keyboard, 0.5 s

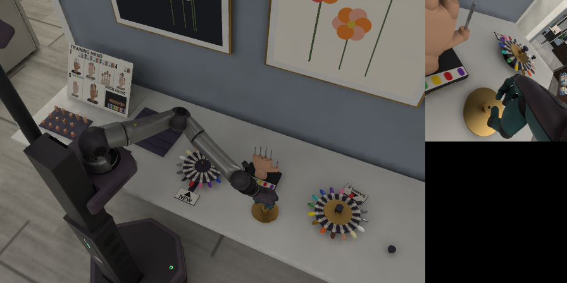R 164 1443 825, -2 100 0, 100 2 0, 6, tips 18 32 106, 18 62 108, 6 43 74, -10 40 66, -22 39 59. Base. Camera 1501, -3 78 63, 100 4 0

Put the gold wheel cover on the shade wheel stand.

> f1 x1
